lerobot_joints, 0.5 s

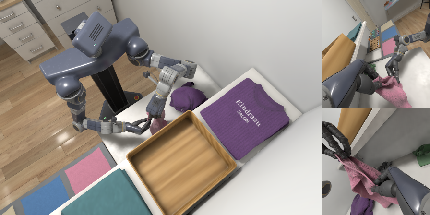R joints 58 20 -77 122 58 -48 56, 406 48 211, -9 98 -17, 100 10 1, 0, tips 16 43 126, 22 54 127, 4 49 126, -12 47 122, -28 49 109. L joints 31 95 -43 90 100 -100 -3, 431 72 351, 0 0 -100, -36 93 0, 0, tips 15 -36 125, 21 -50 126, 5 -52 125, -13 -47 122, -28 -49 109. Torso joints 471. Base. Camera 738 -99 1286, -30 22 -93, 59 81 0
{"right_j1.pos": 57.8, "right_j2.pos": 20.0, "right_j3.pos": -77.3, "right_j4.pos": 122.3, "right_j5.pos": 58.3, "right_j6.pos": -48.4, "right_j7.pos": 55.5, "right_grip.pos": 0, "right_thumb_x.pos": 15.9, "right_thumb_y.pos": 42.6, "right_thumb_z.pos": 125.6, "right_index_x.pos": 22.1, "right_index_y.pos": 54.5, "right_index_z.pos": 126.9, "right_middle_x.pos": 3.8, "right_middle_y.pos": 49.1, "right_middle_z.pos": 126.4, "right_ring_x.pos": -12.3, "right_ring_y.pos": 46.9, "right_ring_z.pos": 121.8, "right_little_x.pos": -28.1, "right_little_y.pos": 49.3, "right_little_z.pos": 109.4, "left_j1.pos": 31.3, "left_j2.pos": 94.9, "left_j3.pos": -42.8, "left_j4.pos": 90.4, "left_j5.pos": 99.9, "left_j6.pos": -100.0, "left_j7.pos": -3.0, "left_grip.pos": 0, "left_thumb_x.pos": 15.1, "left_thumb_y.pos": -35.7, "left_thumb_z.pos": 124.8, "left_index_x.pos": 21.3, "left_index_y.pos": -50.2, "left_index_z.pos": 125.6, "left_middle_x.pos": 4.8, "left_middle_y.pos": -51.8, "left_middle_z.pos": 125.4, "left_ring_x.pos": -12.7, "left_ring_y.pos": -47.3, "left_ring_z.pos": 122.0, "left_little_x.pos": -27.8, "left_little_y.pos": -48.9, "left_little_z.pos": 109.3, "t1.pos": 470.6, "forward.pos": 0.0, "left.pos": 0.0, "turn_left.pos": 0.0}

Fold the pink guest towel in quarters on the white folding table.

{"right_j1.pos": 55.3, "right_j2.pos": 40.6, "right_j3.pos": -66.8, "right_j4.pos": 125.1, "right_j5.pos": 66.8, "right_j6.pos": -61.2, "right_j7.pos": 61.7, "right_grip.pos": 0, "right_thumb_x.pos": 21.6, "right_thumb_y.pos": 91.9, "right_thumb_z.pos": 95.8, "right_index_x.pos": 18.1, "right_index_y.pos": 23.4, "right_index_z.pos": 110.8, "right_middle_x.pos": 5.2, "right_middle_y.pos": 34.2, "right_middle_z.pos": 117.9, "right_ring_x.pos": -12.3, "right_ring_y.pos": 46.8, "right_ring_z.pos": 121.8, "right_little_x.pos": -28.0, "right_little_y.pos": 49.2, "right_little_z.pos": 109.4, "left_j1.pos": 31.7, "left_j2.pos": 93.9, "left_j3.pos": -43.1, "left_j4.pos": 91.8, "left_j5.pos": 99.6, "left_j6.pos": -99.7, "left_j7.pos": -2.7, "left_grip.pos": 0, "left_thumb_x.pos": 21.7, "left_thumb_y.pos": -82.4, "left_thumb_z.pos": 96.5, "left_index_x.pos": 18.0, "left_index_y.pos": -23.8, "left_index_z.pos": 111.5, "left_middle_x.pos": 5.0, "left_middle_y.pos": -38.8, "left_middle_z.pos": 117.8, "left_ring_x.pos": -12.6, "left_ring_y.pos": -47.6, "left_ring_z.pos": 121.9, "left_little_x.pos": -27.7, "left_little_y.pos": -49.7, "left_little_z.pos": 109.3, "t1.pos": 471.0, "forward.pos": 0.0, "left.pos": 0.0, "turn_left.pos": 0.0}
